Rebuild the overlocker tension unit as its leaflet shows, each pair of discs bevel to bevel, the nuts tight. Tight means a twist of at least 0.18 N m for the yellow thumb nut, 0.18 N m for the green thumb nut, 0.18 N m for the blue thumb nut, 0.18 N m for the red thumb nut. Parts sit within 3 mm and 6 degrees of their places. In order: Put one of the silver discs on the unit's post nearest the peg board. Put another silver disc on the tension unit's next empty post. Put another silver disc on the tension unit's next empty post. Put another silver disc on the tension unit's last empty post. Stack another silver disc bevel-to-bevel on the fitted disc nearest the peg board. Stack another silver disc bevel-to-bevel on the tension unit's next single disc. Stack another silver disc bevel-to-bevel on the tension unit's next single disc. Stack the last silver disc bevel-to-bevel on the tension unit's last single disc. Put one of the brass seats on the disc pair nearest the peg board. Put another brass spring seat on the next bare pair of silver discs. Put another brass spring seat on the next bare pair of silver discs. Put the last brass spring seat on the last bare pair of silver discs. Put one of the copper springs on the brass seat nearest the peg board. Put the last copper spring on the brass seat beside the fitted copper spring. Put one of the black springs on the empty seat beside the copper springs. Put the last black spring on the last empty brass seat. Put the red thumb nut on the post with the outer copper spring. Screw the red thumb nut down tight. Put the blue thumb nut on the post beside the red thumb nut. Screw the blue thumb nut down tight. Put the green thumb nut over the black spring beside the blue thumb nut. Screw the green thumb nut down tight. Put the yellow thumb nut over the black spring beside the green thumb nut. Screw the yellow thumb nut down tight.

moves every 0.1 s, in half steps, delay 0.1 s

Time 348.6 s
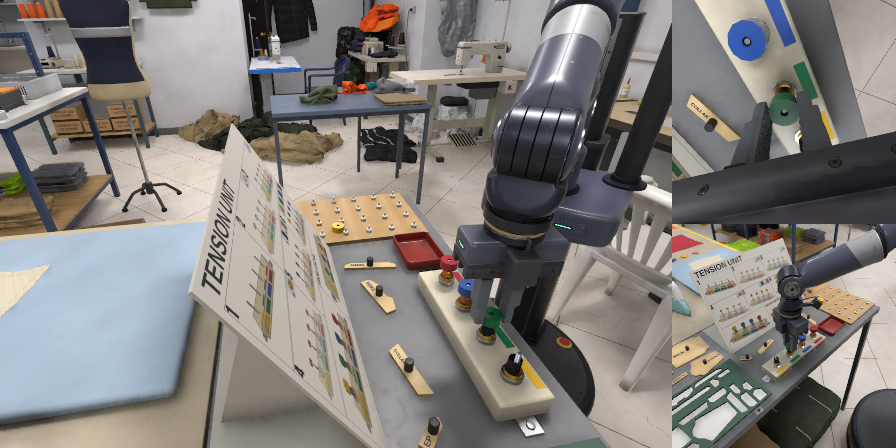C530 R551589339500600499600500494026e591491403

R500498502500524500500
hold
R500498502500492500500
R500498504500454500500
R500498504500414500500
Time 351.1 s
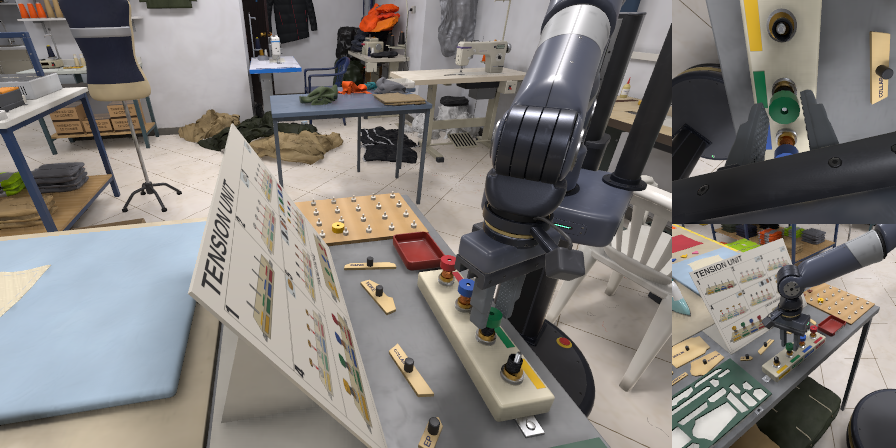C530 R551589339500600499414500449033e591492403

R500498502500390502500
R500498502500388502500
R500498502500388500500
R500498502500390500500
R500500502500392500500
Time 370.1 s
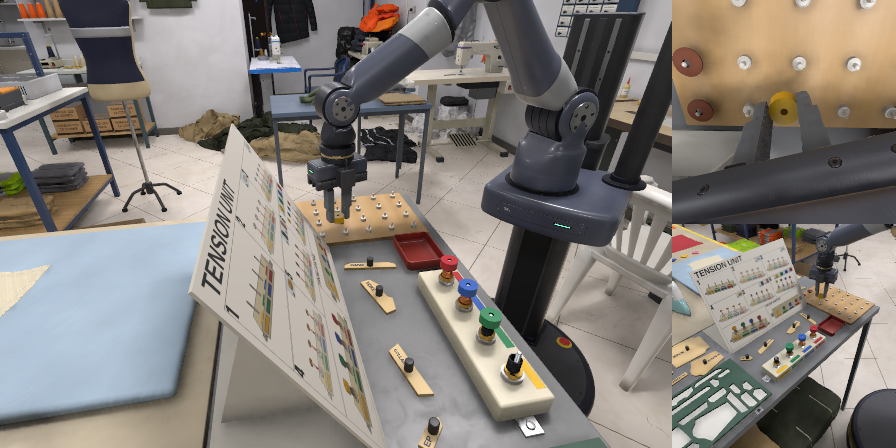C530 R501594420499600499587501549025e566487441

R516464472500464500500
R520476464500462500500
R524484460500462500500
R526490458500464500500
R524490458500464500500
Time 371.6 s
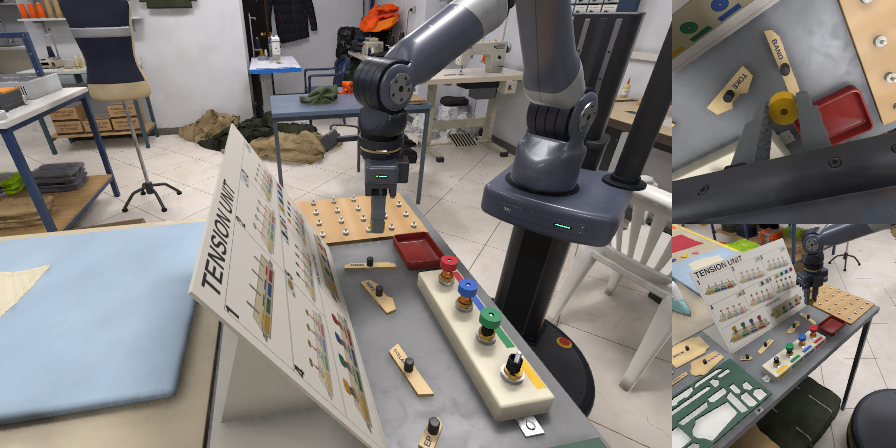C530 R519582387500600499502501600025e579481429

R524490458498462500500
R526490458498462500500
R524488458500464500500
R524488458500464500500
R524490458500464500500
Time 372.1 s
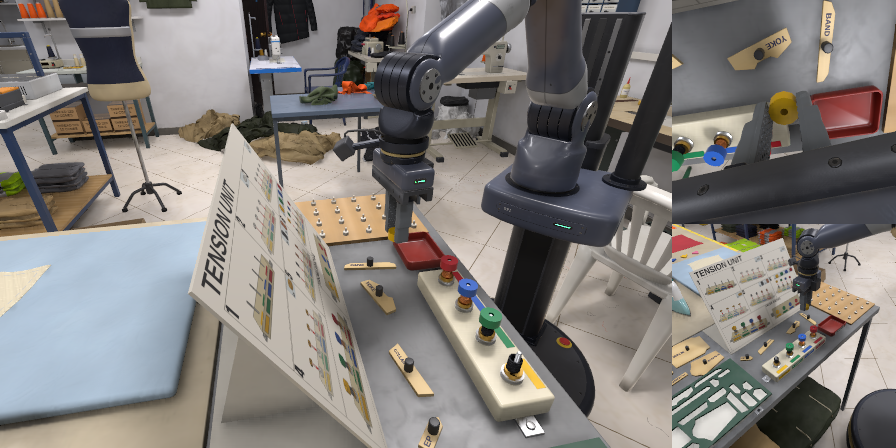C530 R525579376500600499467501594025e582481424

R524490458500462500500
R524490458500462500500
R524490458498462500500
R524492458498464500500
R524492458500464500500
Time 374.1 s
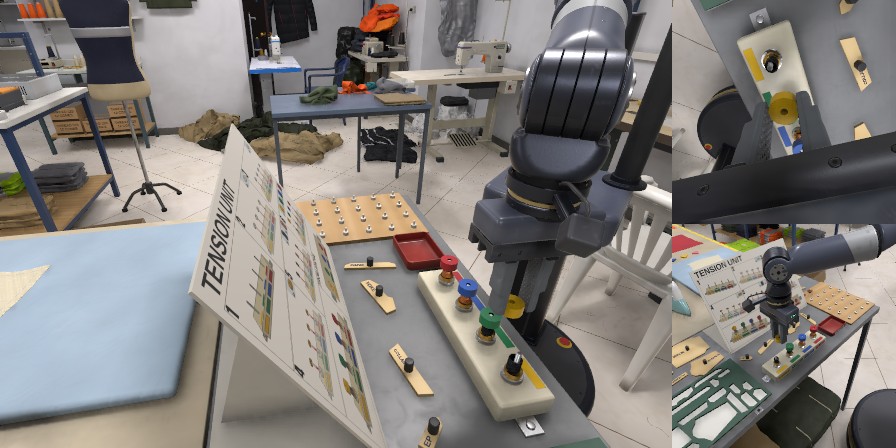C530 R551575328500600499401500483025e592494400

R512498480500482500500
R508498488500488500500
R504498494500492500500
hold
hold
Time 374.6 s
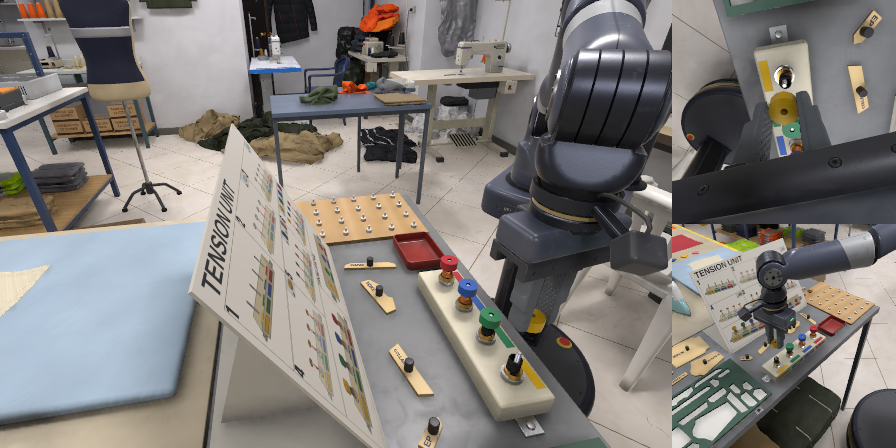C530 R554575324500600500405500469025e593497397

R500498502
hold
hold
hold
R498498504
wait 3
R500510504
R500524504
R500538502500500498500
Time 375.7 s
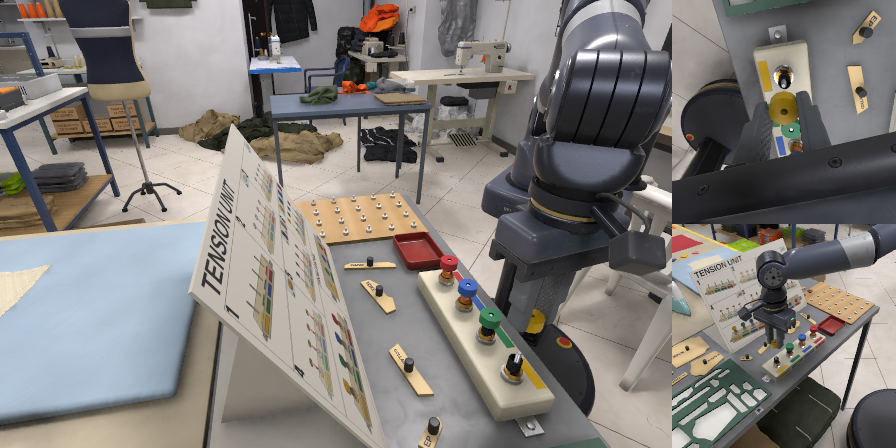C530 R554575324500600499405500469025e592497397

R502544502
R500538502
R500526502
R500520504
R502516504
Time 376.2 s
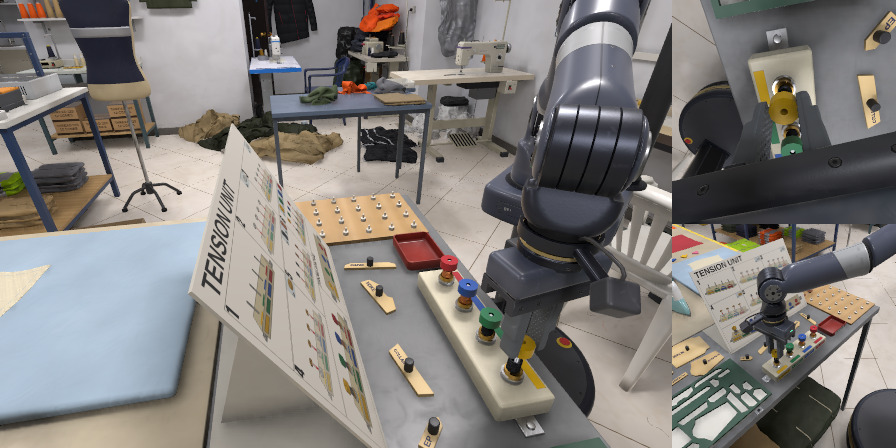C530 R554585324501600500405501469025e591501395

R500508502
R500504504
hold
hold
R500502504502542500500
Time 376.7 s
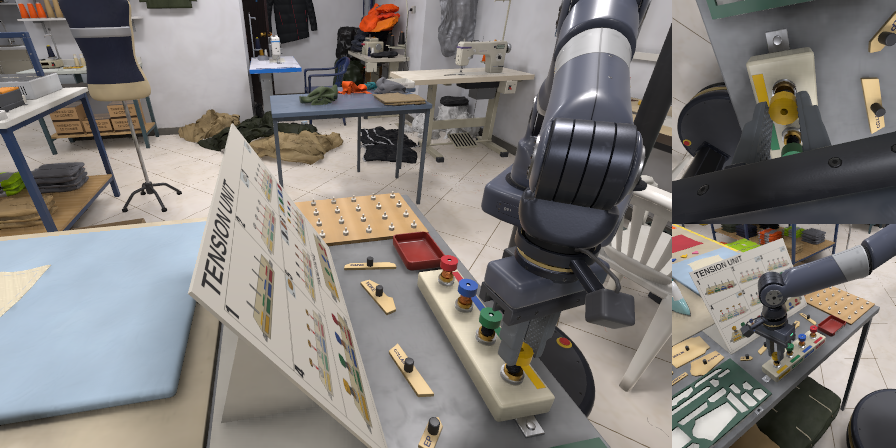C530 R554588324501600499405501469025e591501394

R500502504502582500500
R500502504500598500500
R500502504500600500500
R500502504502602500500
R500502504502602500500
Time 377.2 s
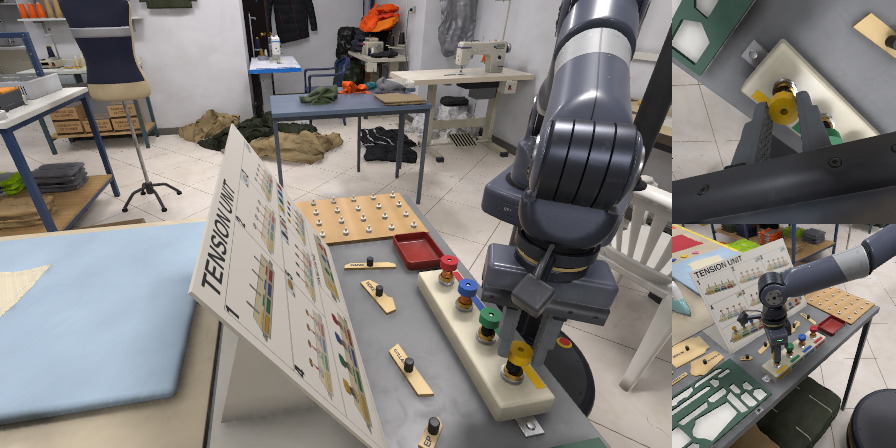C530 R554588324501600499410501543025e591501394

R500502504502602500500
R500502504500602500500
R500502504502600500500
R500502504502600500500
R500502502500600500500
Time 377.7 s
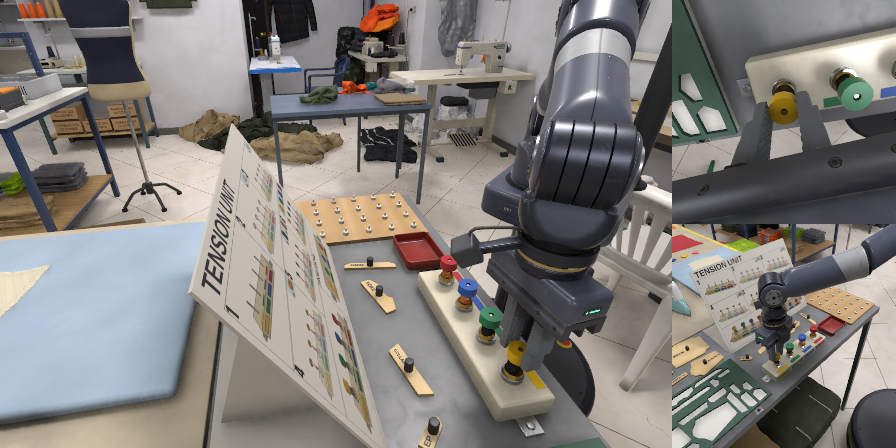C530 R554588324501600499481501598025e591501394

R500502502502600500500
R500502502502602500500
R500502502500602500500
R500502502500600502500
R500502502502602500500
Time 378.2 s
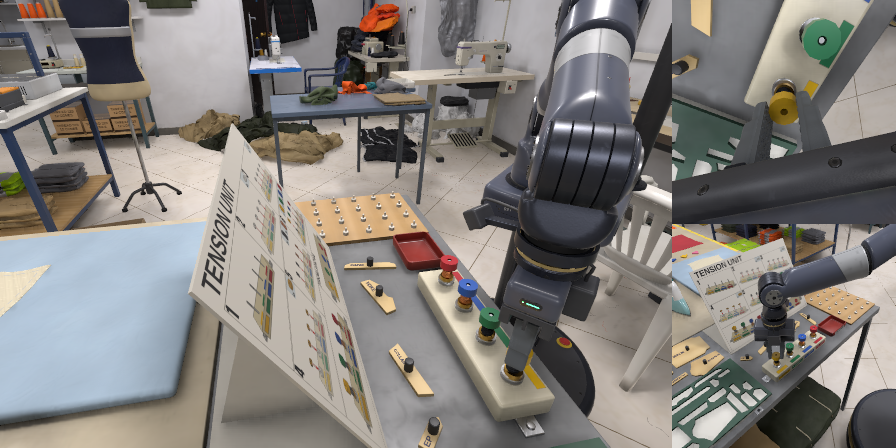C530 R554588324501600499568500574025e591501394

R500502502502602500500
R500502502500600500500
R500502502500600500500
R500502502502594500510
R500502502502560500508
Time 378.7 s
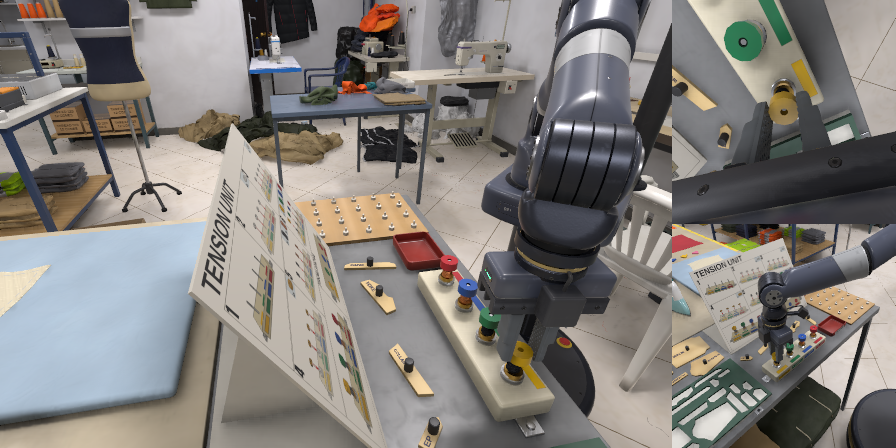C530 R554588324501600500599499490025e591501394

R500500502500522500500
hold
R500496502500494502500
R500498502500454500500
R500498502500414500500
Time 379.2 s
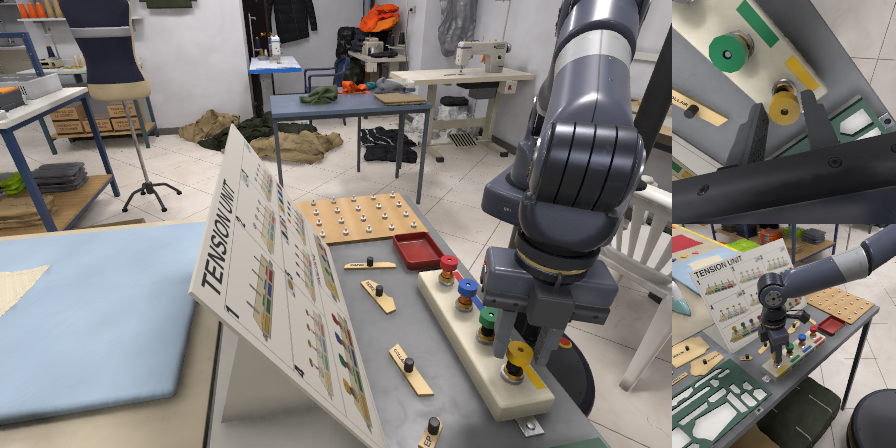C530 R554588324500600500598500478033e591502394

R500498504498396500500
R502498502498390500500
R500498502500390498500
R500500502500392498500
R500500502500390500500
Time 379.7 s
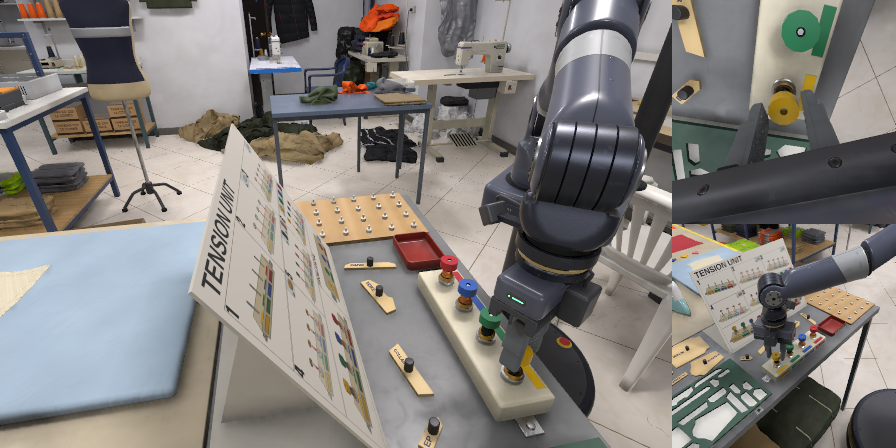C530 R554588324501600500572499569033e591502394

R500498504498390500500
R500496502498390500500
R500498502500390500500
R500498502500388500500
R500498502500390498500
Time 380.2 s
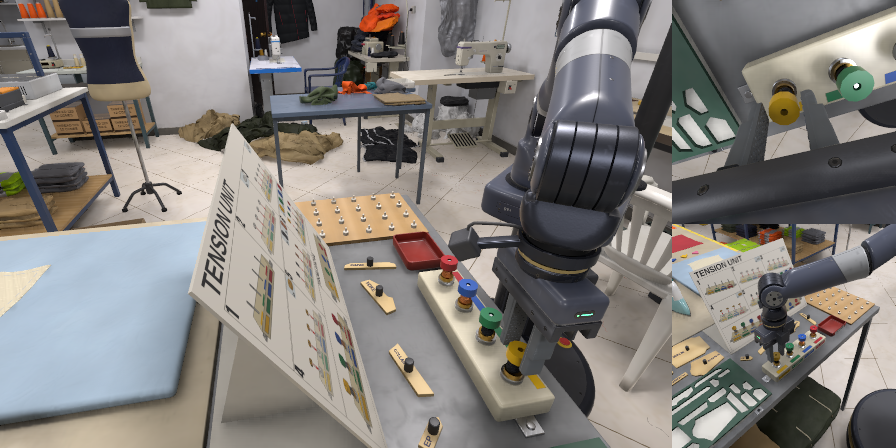C530 R554588324500600500478500598033e591501394

R500498504500390498500
R500500504500392500500
R500498502498390500500
R500498502498390500500
R500498502500390500500
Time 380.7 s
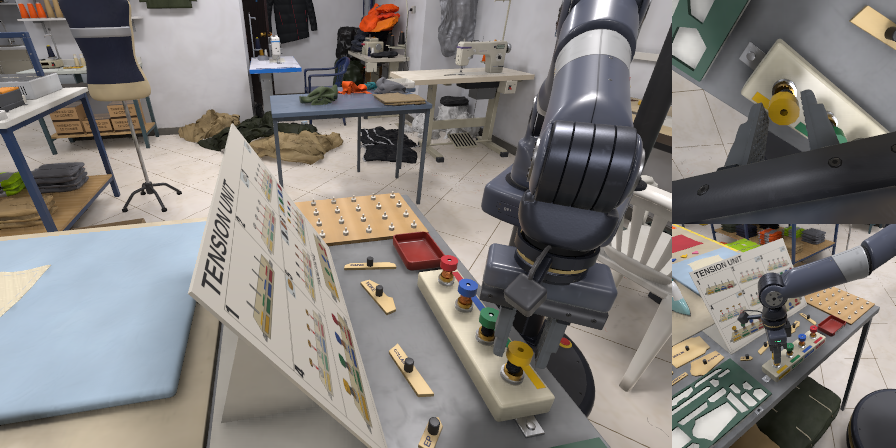C530 R554588324501600499405501531033e591501394

R500498502500390500500
R502498502500390498500
R500498504500390500500
R500498502498392500500
R500498502498390500500
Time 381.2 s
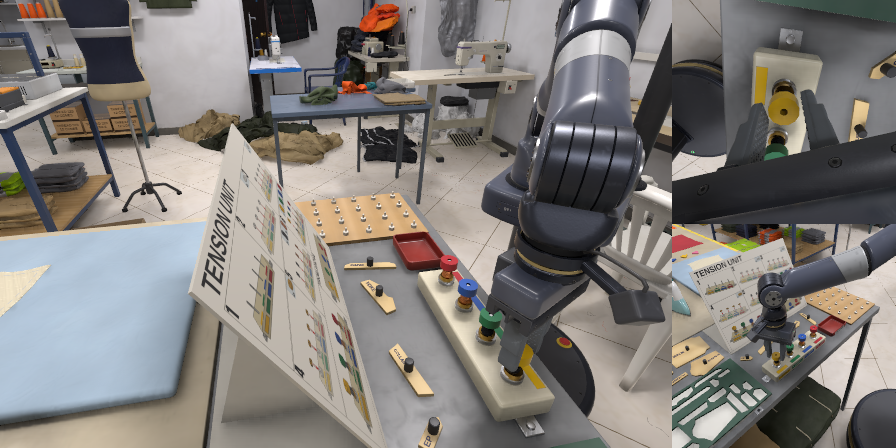C530 R554588324501600500424500435033e591502394

R500498502500388500500
R500498504500390500500
R500498502500392500500
R500498502498390500500
R500498502498390498500
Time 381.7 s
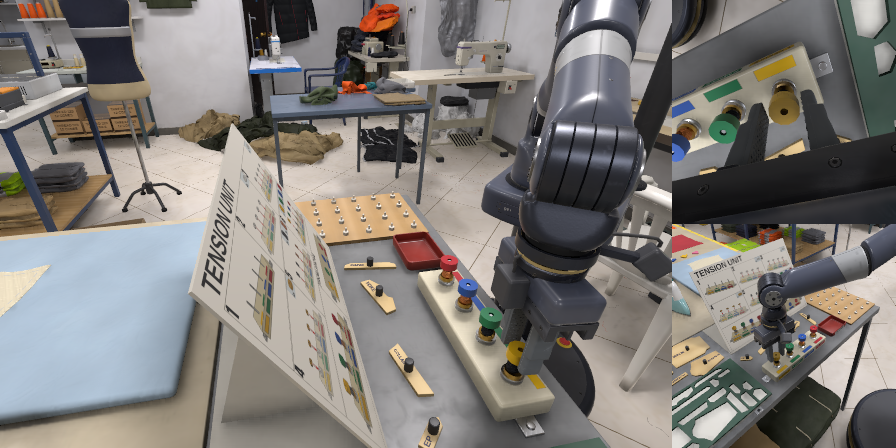C530 R554588324500600500517500401033e591502394

R500498504500398498500
R500500502500436500500
R500498502500476500500
hold
R500498502500500500493
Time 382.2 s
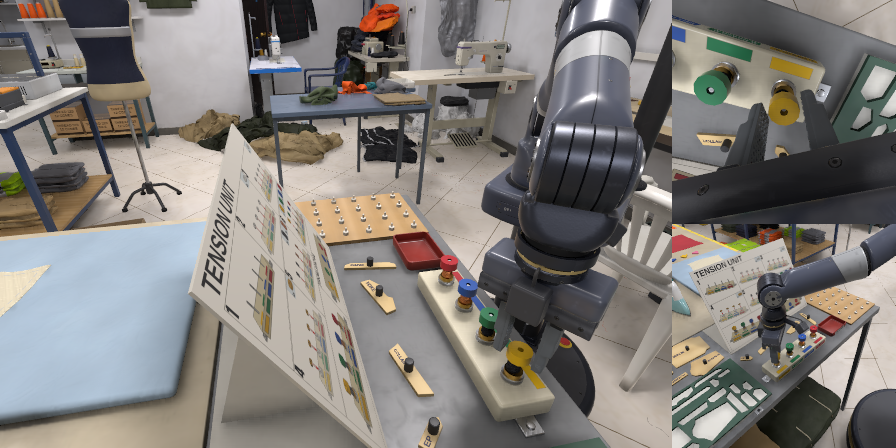C530 R554588324501600500570500428033e591502394

hold
R500498502498502500493
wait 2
R500498502500500500493
R500498502500500500504
hold
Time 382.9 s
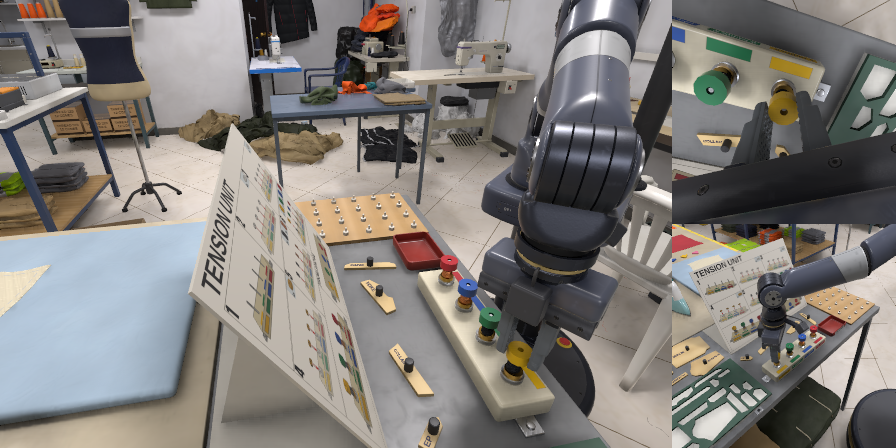C530 R554588324501600500569499428025e591502394

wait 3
R500498504500546500500
R500498504500592502500
R500498504500608502500
R500498502502608500500
R500498502502610500500
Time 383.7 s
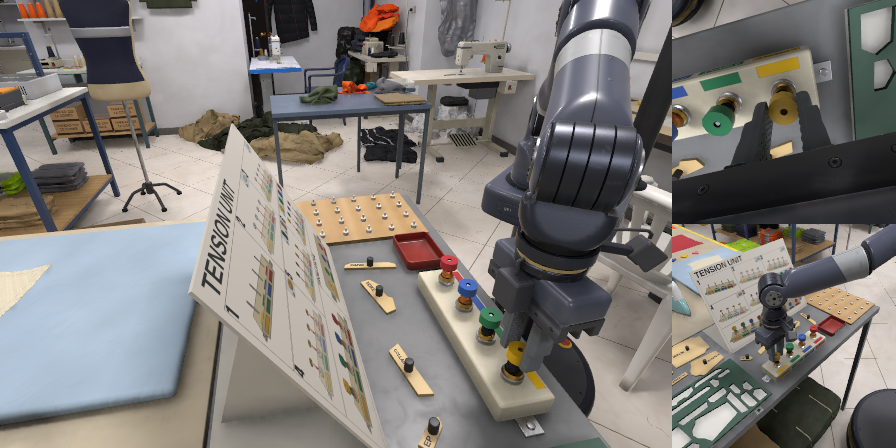C530 R554588324501600499512499401025e591501394

R500498502500610500500
R500498502500610500500
R500498502502610500500
R500498502502608500500
R500498502500610500500
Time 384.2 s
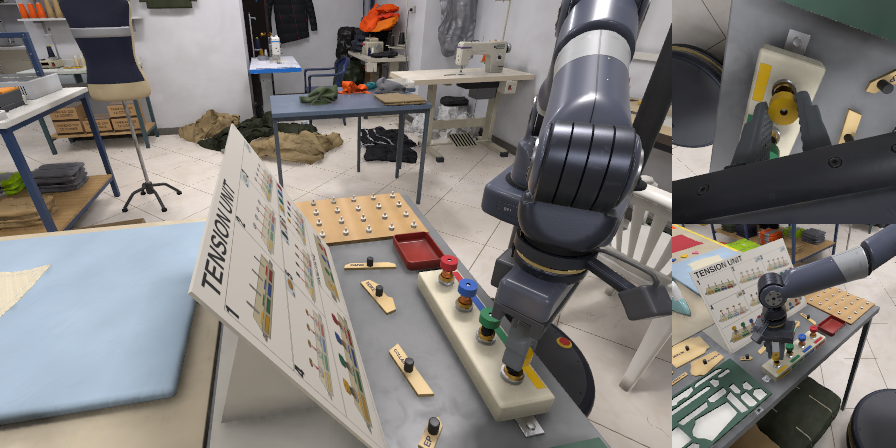C530 R554588324501600500421501438025e591502394

R500498502500610500500
R500498502500610500500
R500498502500610502500
R500498502500610500500
R500498502502610500500
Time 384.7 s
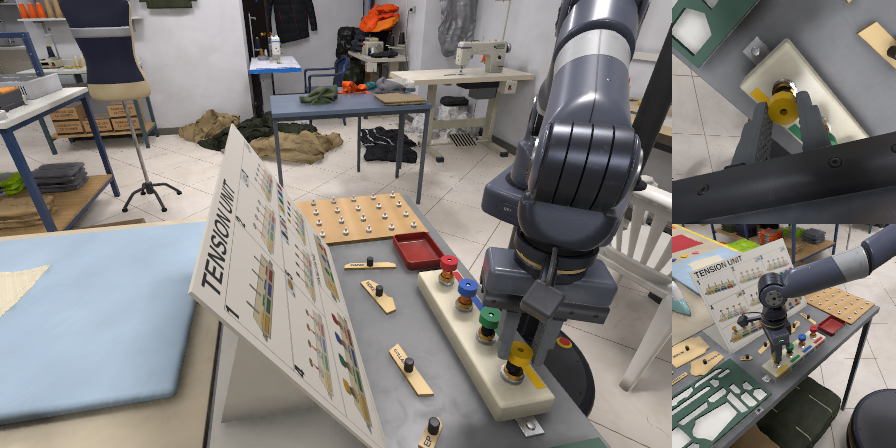C530 R554588324501600499406501535025e591501394

R500498502502610502500
R500498502502610502500
R500498502500608502500
R500498502500608502500
R500498502502610500500
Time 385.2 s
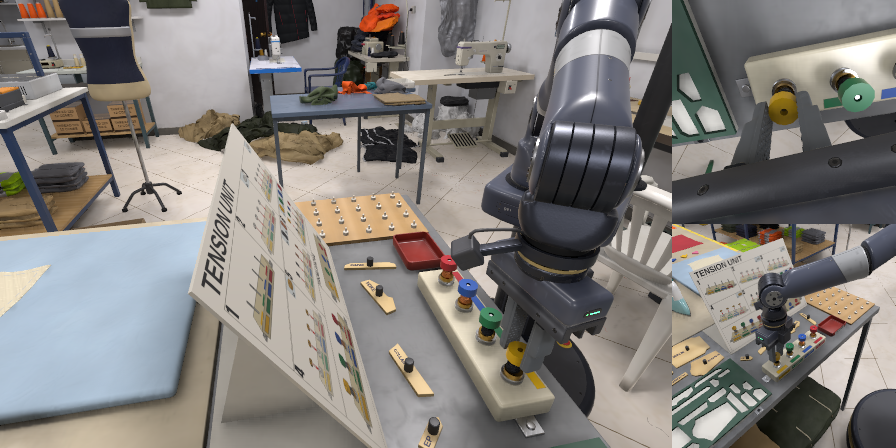C530 R554588324501600499482501598025e591501394

R500498502500610500500
R500498502500612500500
R500498502502608500500
R500498502502610500500
R500498504500610500500
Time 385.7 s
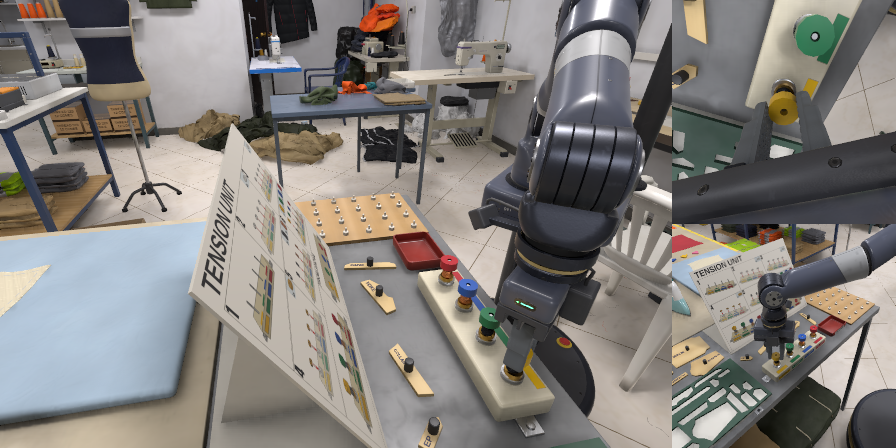C530 R554589324501600500575500567025e591502394

R500498504500612500500
R500498504502610500500
R500498504502602500510
R500498504502564500508
R500498502500522500500
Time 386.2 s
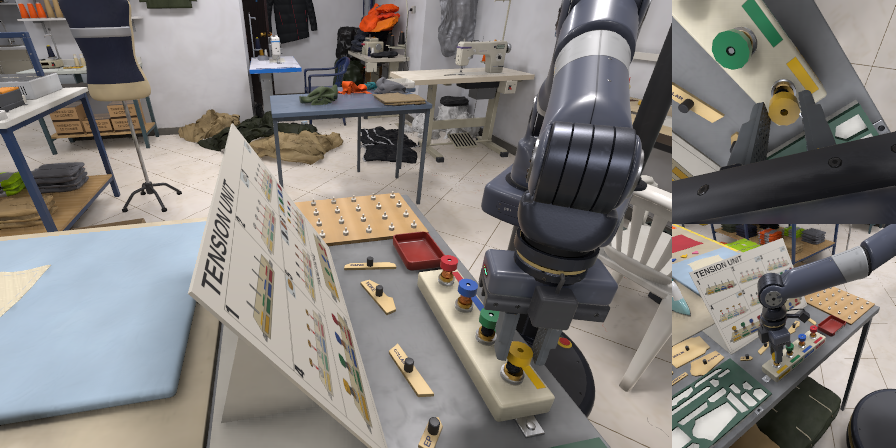C530 R554589324501600500597499476033e591502394

hold
R500498502500492500500
R500498502500454500500
R500500502500412500500
R502498502498394500500
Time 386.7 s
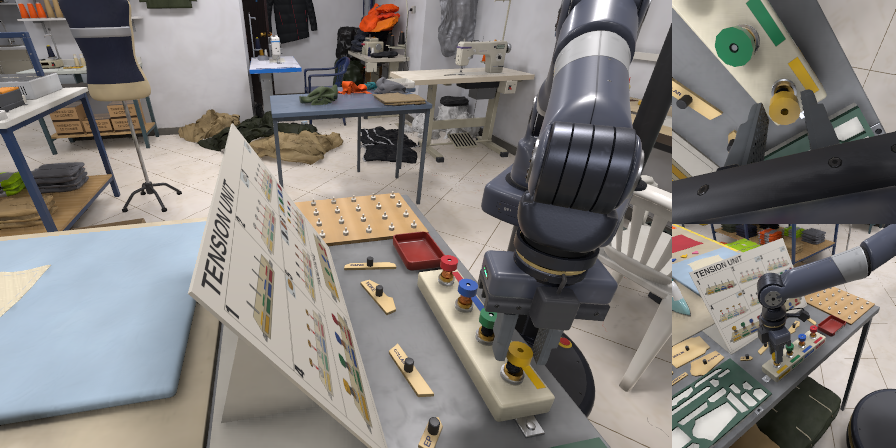C530 R554589324501600500600499495033e591502394

R502498504498392500500
R500498504500390500500
R500498502500390500500
R500498502498392498500
R500498502498390498500
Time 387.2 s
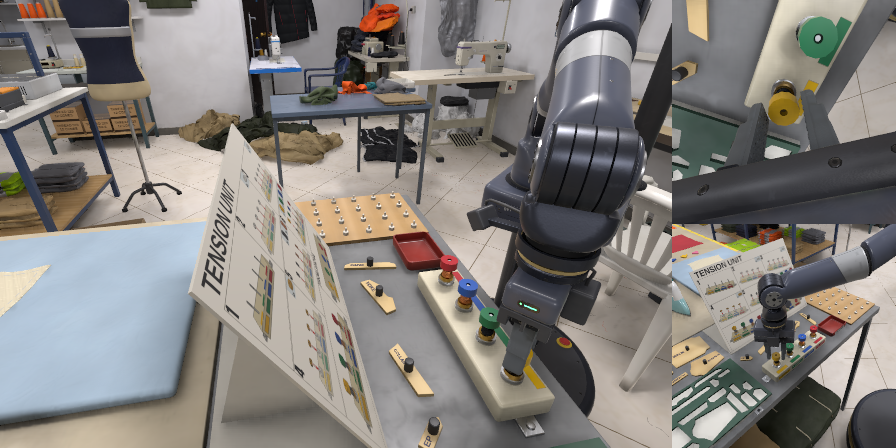C530 R554589324500600500557500582033e591502394

R498498502500390500500
R500498502500390500500
R502498502500390500500
R500498504498392500500
R500498502498392500500
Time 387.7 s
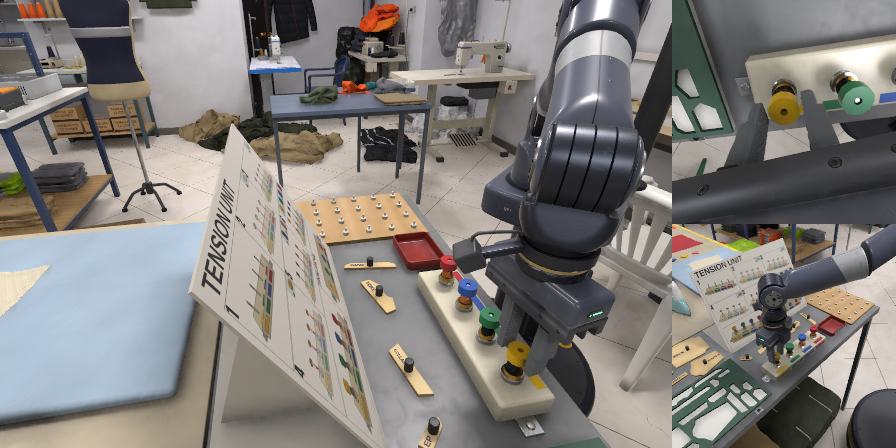C530 R554589324500600500459500591033e591502394

R500498502500390500500
R500500502500390500500
R500498502500390498500
R500498504500390498500
R500498504500390500500
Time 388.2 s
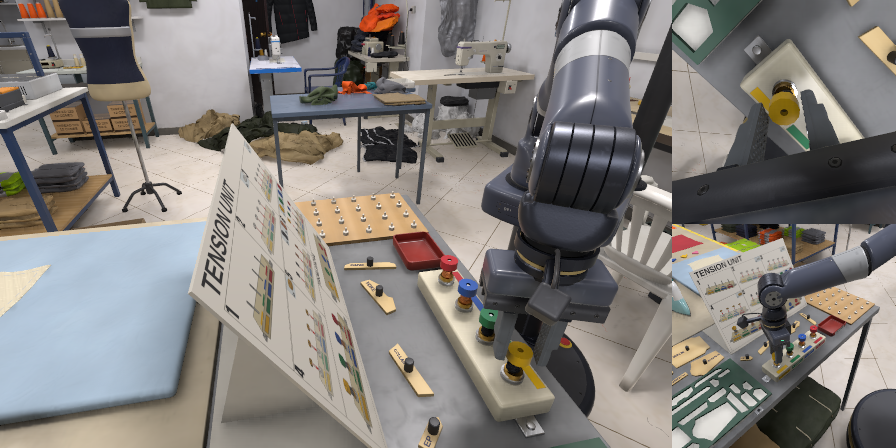C530 R554589324501600500401501511033e591502394

R500498502498390500500
R500498502498392500500
R500498502500392500500
R500498502500390500500
R500498502500390500500
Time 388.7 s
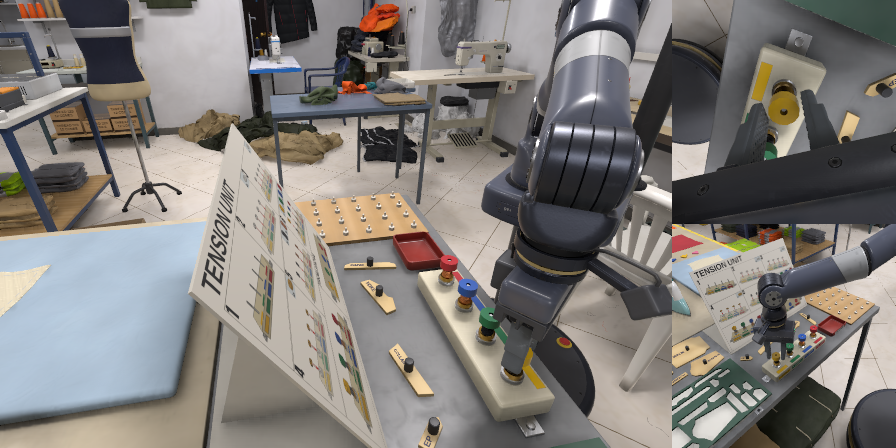C530 R554589324501600500439500421033e591502394

R500498504498388500500
R500498502498390498500
R500498502500390500500
R500498502500392500500
R502498502498398500500
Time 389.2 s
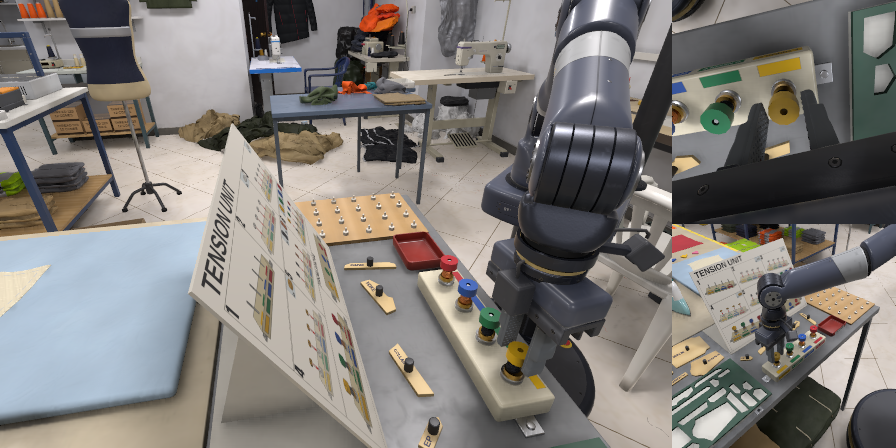C530 R554589324501600500536500407033e591502394

R500498504498436500500
R500498504500476500500
hold
R500500502500500500493
R500498502
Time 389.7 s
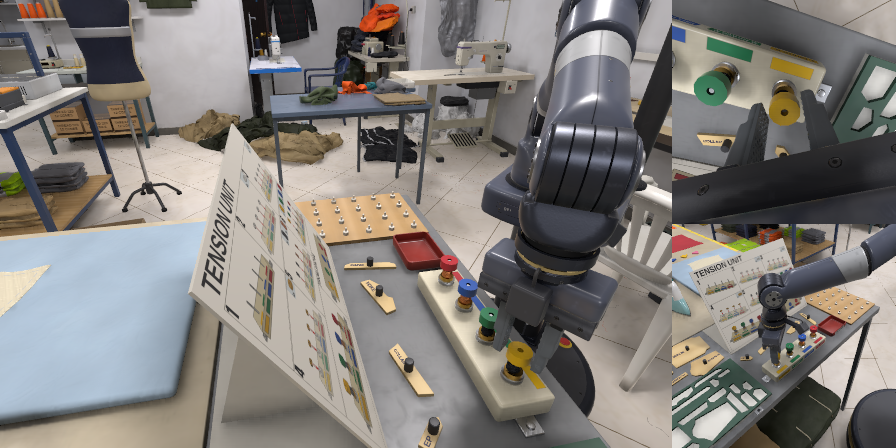C530 R554589324501600500569500428033e591502394

hold
R500498502500500500493
hold
hold
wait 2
R500498502500546500500
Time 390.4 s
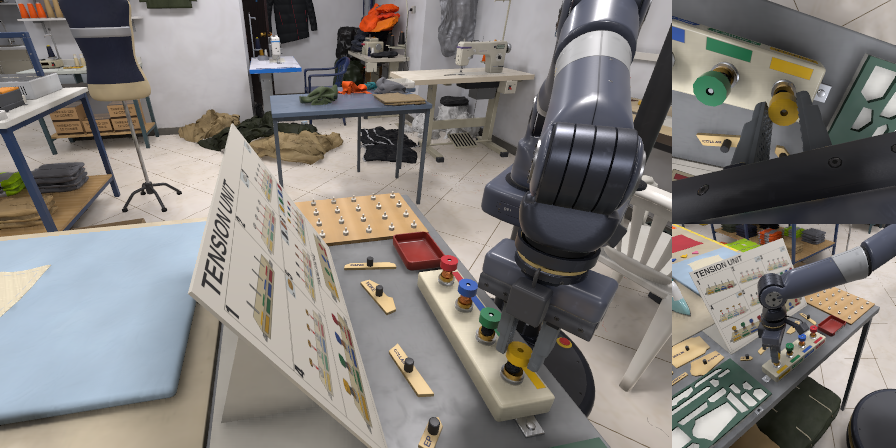C530 R554589324501600500569500428026e591502394

R500498502500592500500
R500498502500610500500
R500498502500610500500
R500498502500612500500
R500498502502610500500
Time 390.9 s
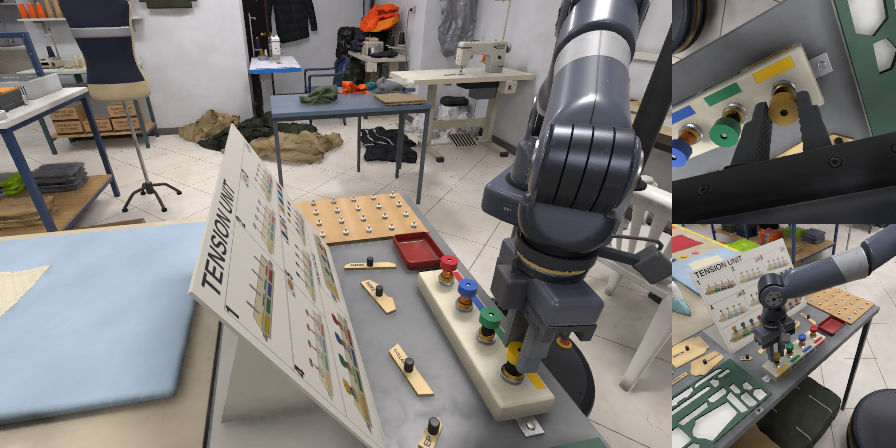C530 R554589324501600499492500400026e591502394

R500498502502610500500
R500498502502612500500
R500498504502610500500
R500498504502610500500
R500498504502610500500
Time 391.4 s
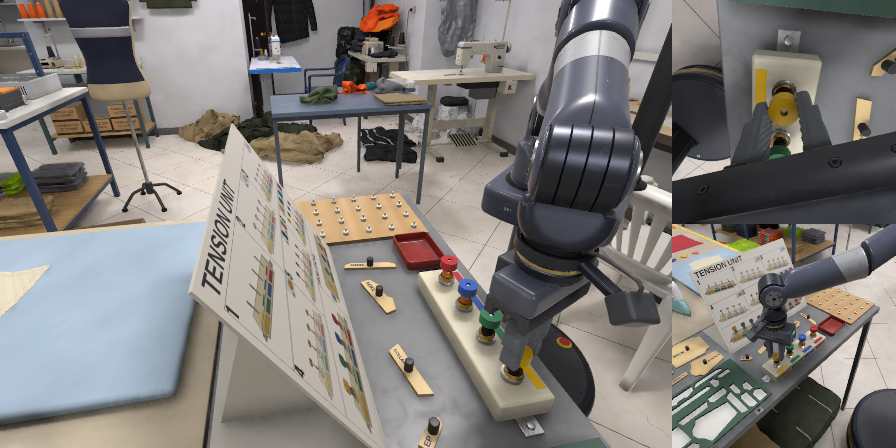C530 R554589324501600499411501455026e591502394

R500498504502610500500
R500498504502610500500
R500498504502610500500
R500498502500610500500
R500498502500610502500
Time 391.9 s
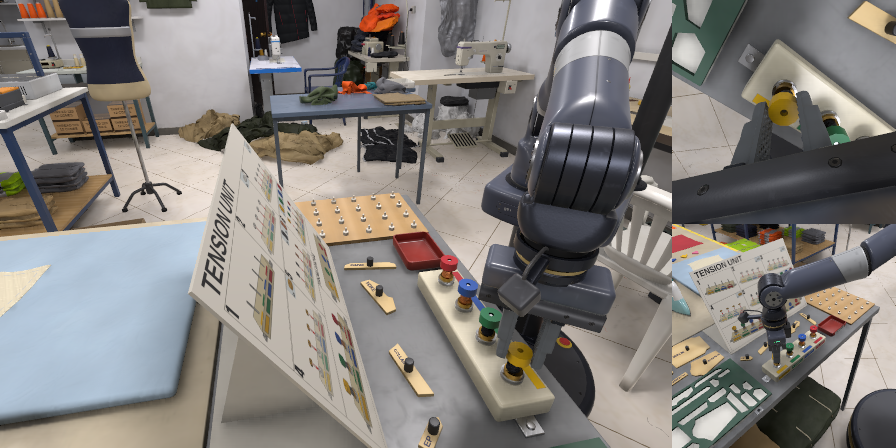C530 R554589324501600499416501554026e591502394

R500498502502610502500
R500498502502610500500
R500498502500608500500
R500498502500608502500
R500498502502610502500
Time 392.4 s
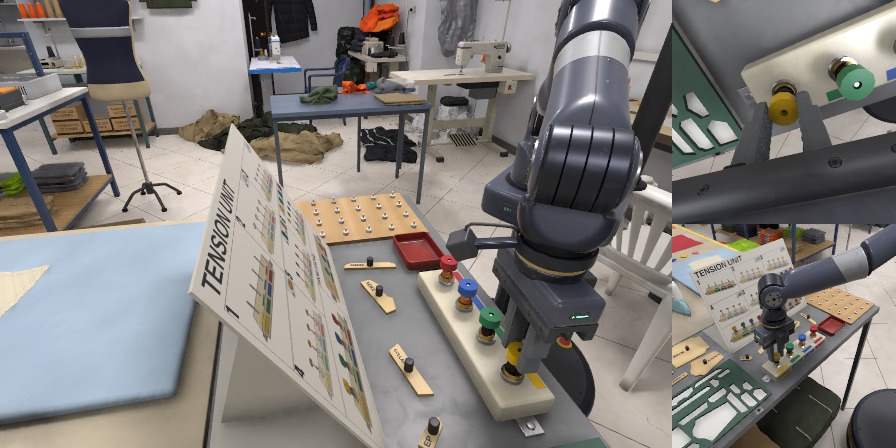C530 R554589324501600499502501600026e591502394

R500498502502610500500
R500498502500610500500
R500498502500612500500
R500498502500612500500
R500498502500610500500
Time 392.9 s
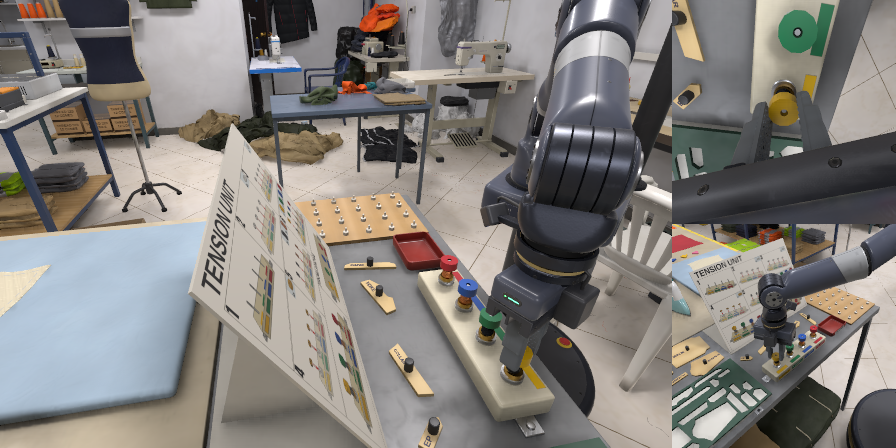C530 R554589324501600500587500550026e591502394

R500498502502610500500
R500498502502602500510
R500498502500564500507
R500498504500524500500
hold
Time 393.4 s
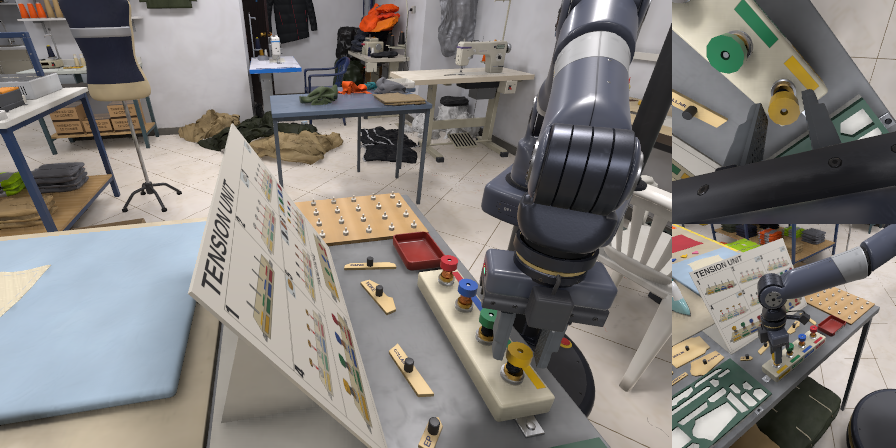C530 R554589324501600500596499472033e591502394

R500498502500492500500
R502498502500454500500
R502498502500412500500
R500498502500394500500
R500498502498390500500
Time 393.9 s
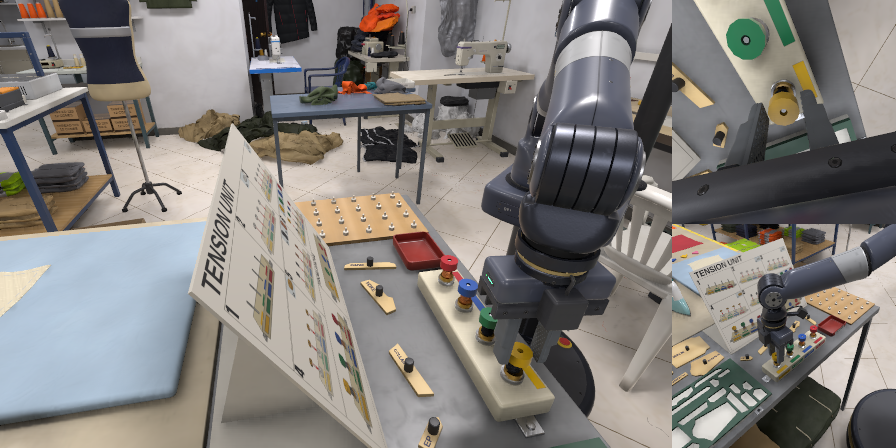C530 R554589324501600500599499515033e591502394

R500498504498390500500
R500498504500390500500
R500498502500390498500
R500500502500388498500
R500498502498390500500
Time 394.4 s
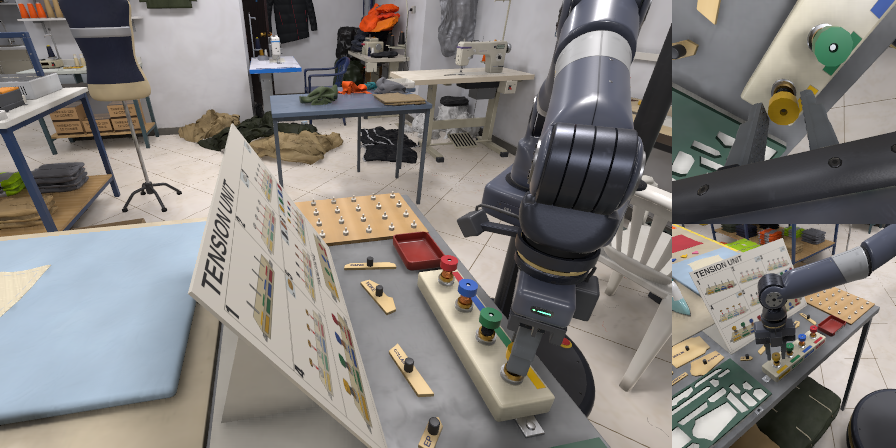C530 R554589324501600500539500592033e591502394

R500498502498390500500
R500498502500390500500
R500500502500390500500
R500498502500392500500
R500496502500390498500
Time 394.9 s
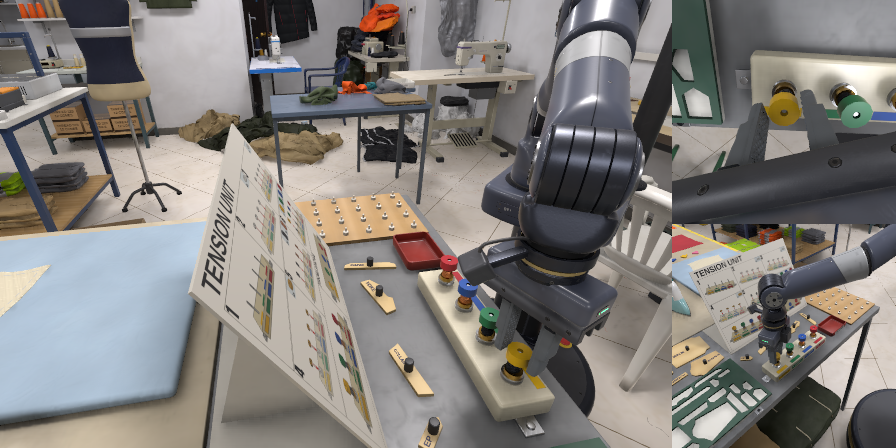C530 R554589324500600500441501580033e591502394

R500498502500390498500
R500500504498390500500
R500498504498392500500
R500496502500390500500
R500498502500390500500
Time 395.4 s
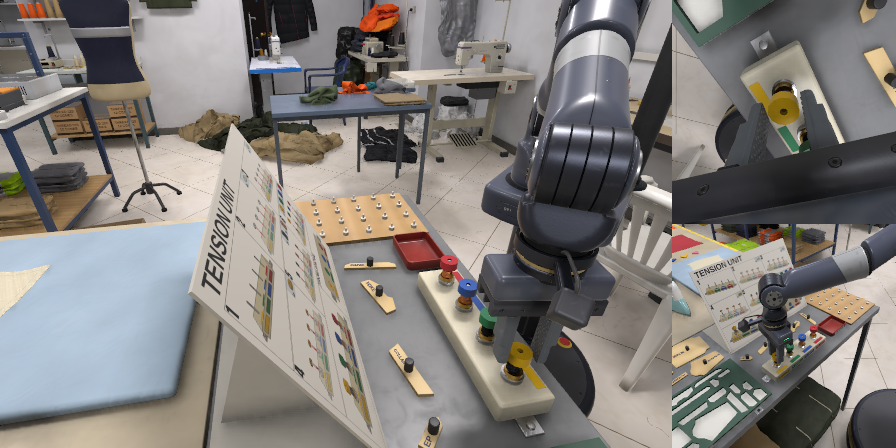C530 R554589324501600499400501491033e591501394

R502498502500390500500
R500498502498390500500
R500498502498392500500
R500498504500392500500
R500498502500390500500
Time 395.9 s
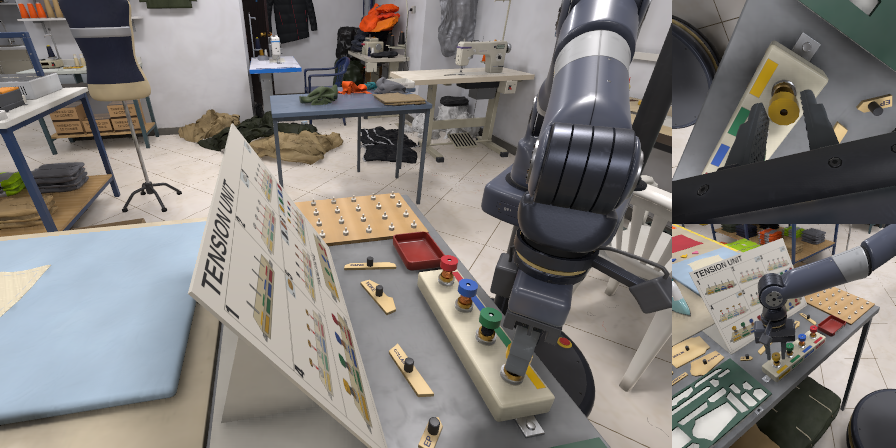C530 R554589324501600499456500410033e591502394

R500498502500390500500
R500498502500390500500
R500498502500390498500
R500498502498398498500
R500498504498436500500
